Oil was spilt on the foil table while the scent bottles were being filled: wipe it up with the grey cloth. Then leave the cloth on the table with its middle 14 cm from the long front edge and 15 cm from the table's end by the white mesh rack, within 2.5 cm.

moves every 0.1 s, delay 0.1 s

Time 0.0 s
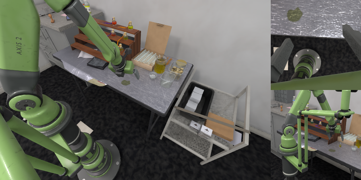C549 R490616379522588542595490472104

hold
R495501506
R486502514499499501500
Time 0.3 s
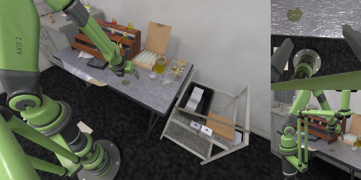C549 R490616380522588542595490471104

R475503525498497501500
R468504535497497500500
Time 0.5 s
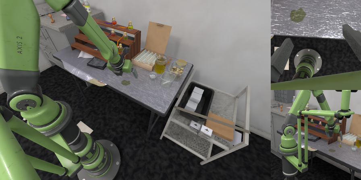C549 R485617384521589541596490473104

R463506541497497500500
R461507543498497500500
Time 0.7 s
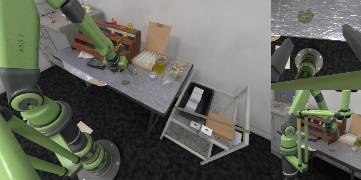C549 R477618393520590539596489476104

R462507542500497499500
R463507542501497499500
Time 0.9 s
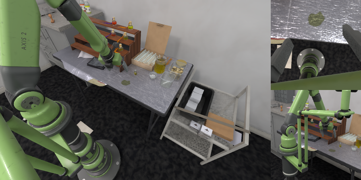C549 R469620401520590539597488478104

R463507542501498499500
R463508543502498498500
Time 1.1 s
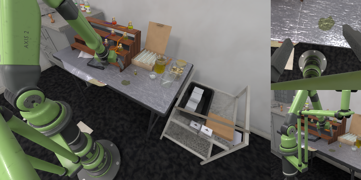C549 R462622410520589540597487479104

R463508543503499498500
R463509544505500499500
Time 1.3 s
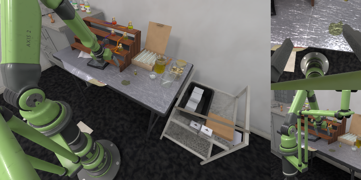C549 R454624418522589541597486480104

R463510544507501499500
R464510544508501499500
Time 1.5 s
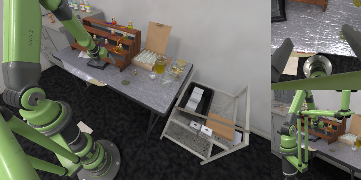C549 R447626427523587544597486478104

R463511544508501500500
R464511544509502500500
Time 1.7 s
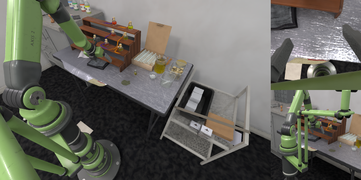C549 R439628436523584549596487477104

R463512544510503501500
R463512544511503502500
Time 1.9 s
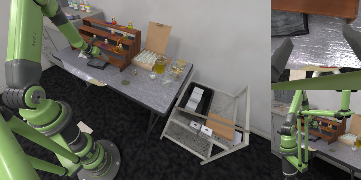C549 R433630443524581553596488475104

R465512542511503503500
R466512541512503503500
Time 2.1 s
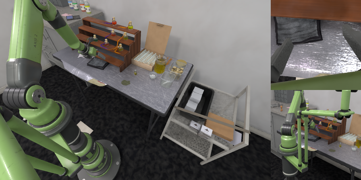C549 R424634453524577560595492471104

R472511535510503503500
R478508527508502503500
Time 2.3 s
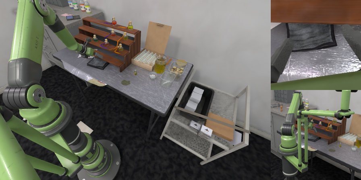C549 R417636461524572565595496469104

R488505516506502502500
R494502507
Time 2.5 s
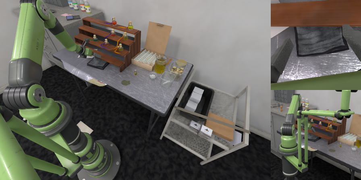C549 R414637465524570567594499467104

hold
hold
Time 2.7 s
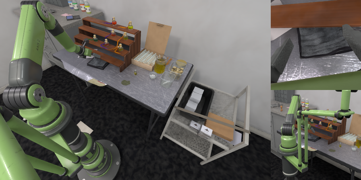C549 R414637465524569568594500467104

hold
R501500500
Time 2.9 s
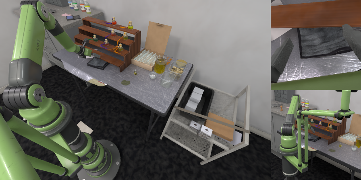C549 R414637465524569568594500467104

hold
R501500500
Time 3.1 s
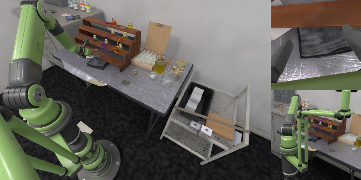C549 R414637465524569568594500467104

R501500500
hold
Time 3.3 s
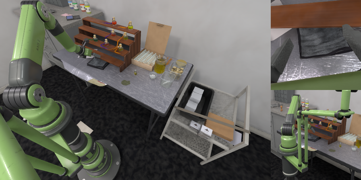C549 R414637465524569568594500467104

hold
R500502500500499500468
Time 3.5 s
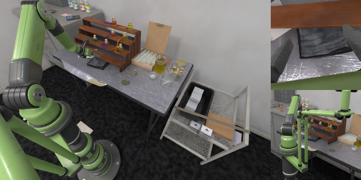C549 R414637465524569568594500467104

R499513500499499500500
R499525500498498501500
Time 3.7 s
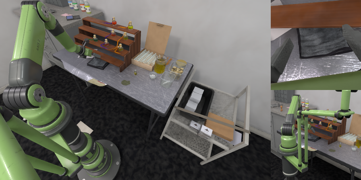C549 R414639465523570568595500468095

R501534503498498501500
R504537507498498501500
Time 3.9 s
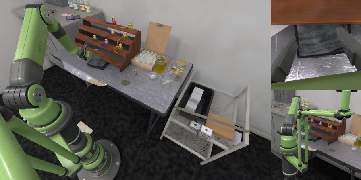C549 R414646465522571567595500469072

R506535511498498501500
R508529513498498501500
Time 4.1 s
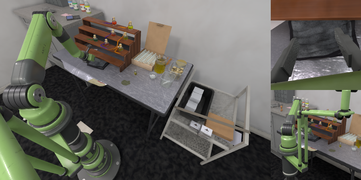C549 R415653468520572566596500470072

R508522511499498500500
R504515507499498500488
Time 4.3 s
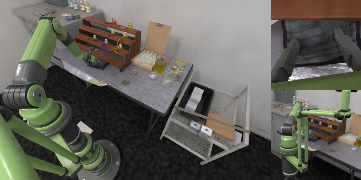C549 R417658470519573566596500472072

R502509503
R501507499499500500490
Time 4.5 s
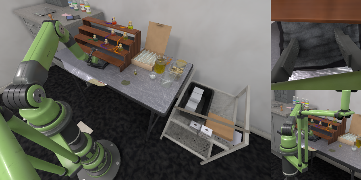C549 R417659471519573566596500473063

R500506497499501500490
R499506497499500501490
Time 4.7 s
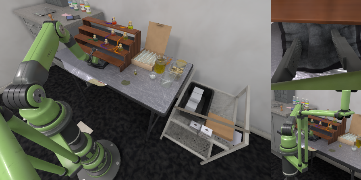C549 R417659471519572566596500472060

R499506497499500501490
R500505496499500500490
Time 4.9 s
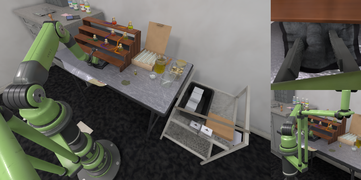C549 R417660471519572566596500473050

R500505496499501500490
R500506496499500500490
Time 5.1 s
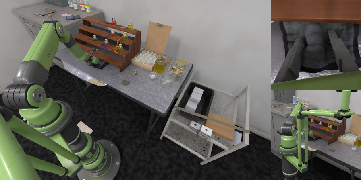C549 R417660471519572566596500472043

R499506497499500500490
R499505497499500501490
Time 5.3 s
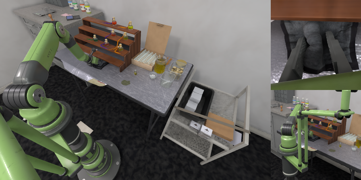C549 R417660471519572567596500473040

R499506497498500501490
R500506496498500500490
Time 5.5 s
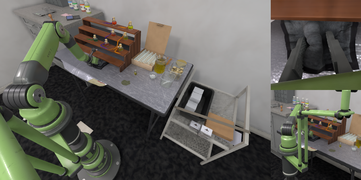C549 R417660471519572567596500473037

R500505497499500500490
R500505497499501501490
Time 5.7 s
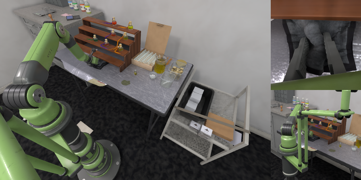C549 R417660471519572566596500473030

R500505497499501501490
R500504498499500500490
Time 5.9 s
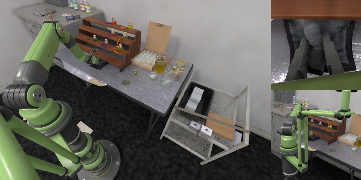C549 R417661470519573566596500472020

R500504498499500500490
R500503498499500500492
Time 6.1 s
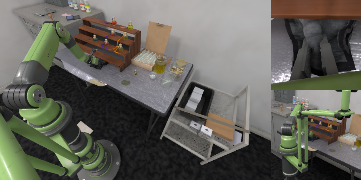C549 R417661470519573566596500472013

R500503498499500500494
R499503498499500500494
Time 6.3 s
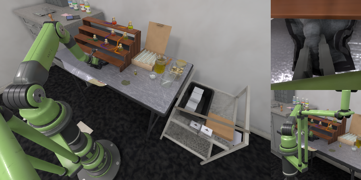C549 R417661470519573566596500472011

R499503498499500500494
R500503498500500500495
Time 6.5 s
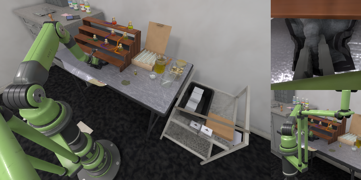C549 R417661470519573566596500472010

hold
hold
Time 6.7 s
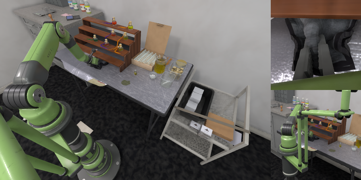C549 R417661470519572566596500472011

R499503499499500501500
hold
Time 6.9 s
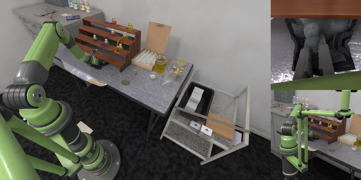C549 R417661470519572566596500472011

hold
R498501489499504501500
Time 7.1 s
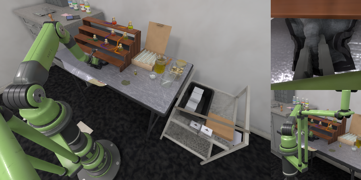C549 R417661470519573566596500472011

R497499479498508501500
R497496467498512502500
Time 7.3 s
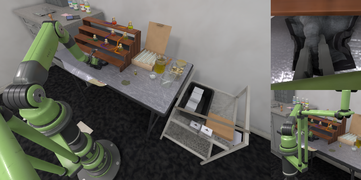C549 R417661467522573564595500468011

R499493458498516502500
R510492454498518502500
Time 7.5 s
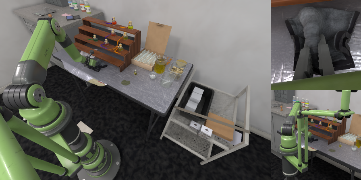C549 R416659459527575561591501459010

R523492455497520502500
R537493461497521503500
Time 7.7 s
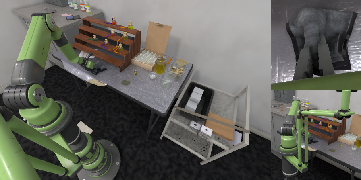C549 R420658449533576556585502447010

R544495467497521502500
R549496471498521502500
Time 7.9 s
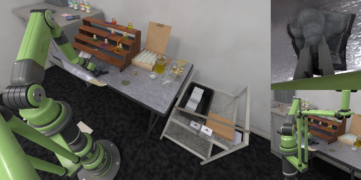C549 R429657443539578549576502436010

R548496472498520502500
R548496472498520502500
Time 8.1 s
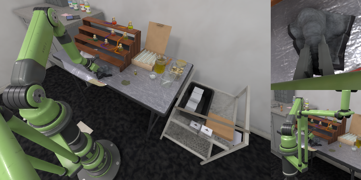C549 R439656437544579543567503426010

R547498473497520502500
R547501473497520502500
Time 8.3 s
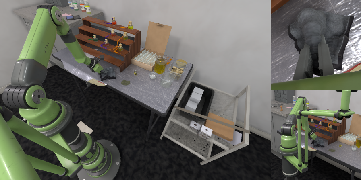C549 R449655432548580535556502417010

R546504474498520502500
R542508475498519502500
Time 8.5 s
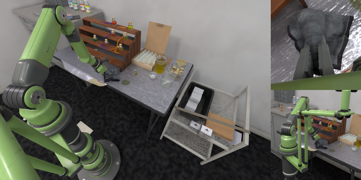C549 R458656426551582527544502410010

R536511479498516502500
R527511485498512501500
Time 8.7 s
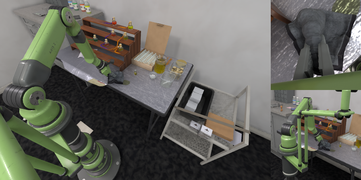C549 R466658422552583519533501406010

R518509489499509501500
R509505494
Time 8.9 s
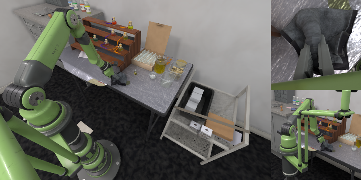C549 R470660420553583516528500404010

R503502498500502500500
R500500500
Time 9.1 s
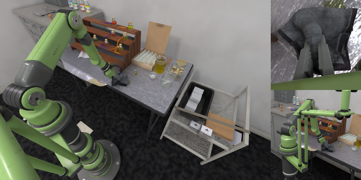C549 R471661419553583515526500403010

hold
hold
